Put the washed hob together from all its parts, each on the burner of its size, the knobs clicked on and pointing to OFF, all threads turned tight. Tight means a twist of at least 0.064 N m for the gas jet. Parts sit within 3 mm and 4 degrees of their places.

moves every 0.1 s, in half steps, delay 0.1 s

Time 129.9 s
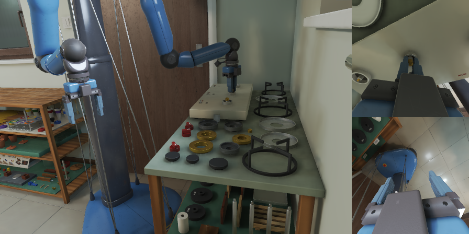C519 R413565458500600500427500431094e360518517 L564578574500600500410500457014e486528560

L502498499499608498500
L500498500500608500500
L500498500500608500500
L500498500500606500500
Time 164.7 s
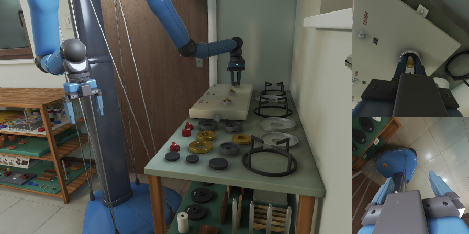C519 R413565458500600500427500431094e360518517 L579578617500600501599500510024e509518579

L500500500500392500500
L500500500500392500500
L500500500500392500500
L500498500500392500500
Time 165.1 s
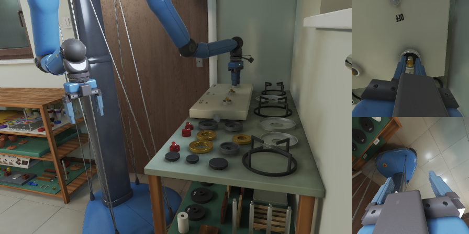C519 R413565458500600500427500431094e360518517 L579578617499600500560500580024e509518579

L500498500500400500500
L500500500500412500500
L500500500500438500500
L500498500500472500500
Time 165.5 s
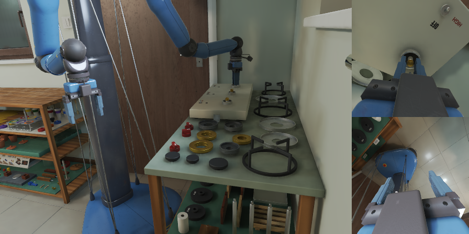C519 R413565458500600500427500431094e360518517 L579578616499600500488500599024e509518579

hold
L500500500
L500500500500500500500
hold
hold
